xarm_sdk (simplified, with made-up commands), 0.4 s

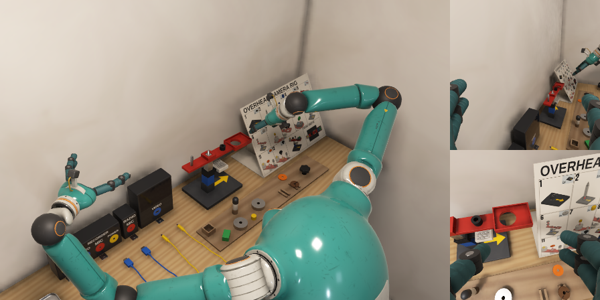R 459 -312 291, 63 -11 -77, -16 -99 1, 79, tips 0 -49 145, 12 48 147, -12 47 147. L 466 344 471, 50 -87 -7, -87 -49 -11, 126, tips 0 75 145, 12 -74 147, -12 -74 147. Base. Camera -429 788 1297, 55 -56 -62, -70 -71 2
right.set_servo_cartesian([458.9, -311.6, 291.3, 179.0, -39.6, -8.8])
right.set_gripper_position(534)
right.move_thumb(0.0, -48.6, 145.4)
right.move_index(11.5, 48.0, 146.5)
right.move_middle(-11.5, 47.4, 146.6)
left.set_servo_cartesian([466.2, 344.1, 471.5, -121.5, -82.3, -118.9])
left.set_gripper_position(850)
left.move_thumb(0.0, 75.1, 145.4)
left.move_index(11.5, -74.1, 146.5)
left.move_middle(-11.5, -74.1, 146.5)
base.move(0.0, 0.0, 0.0)

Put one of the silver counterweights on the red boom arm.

right.set_servo_cartesian([458.2, -312.4, 291.5, 179.0, -39.7, -8.8])
right.set_gripper_position(535)
right.move_thumb(0.0, -48.9, 145.4)
right.move_index(11.5, 47.5, 146.3)
right.move_middle(-11.5, 47.7, 146.6)
left.set_servo_cartesian([465.3, 343.1, 472.1, -121.2, -82.3, -119.2])
base.move(13.2, 43.4, -0.1)
